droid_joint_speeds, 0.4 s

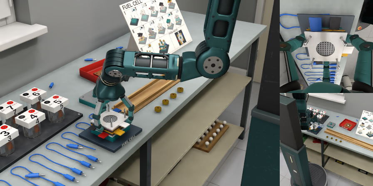R joints -33 -2 95 -35 -74 -116, 384 123 58, 0 0 -100, -89 46 0, 94, tips 0 -61 152, 48 28 152, -43 25 152. Torso joints 818. Base. Camera -341 933 744, 53 -70 -48, -80 -60 0

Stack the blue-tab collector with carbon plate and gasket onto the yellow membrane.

[0.00, 0.00, -0.02, 0.00, 0.02, 0.01, 0.46, 0.000, 0.000, 0.000, 0.000, 0.000, 0.000, 0.000, 0.000, 0.000, 0.000, 0.000, 0.000, 0.000]
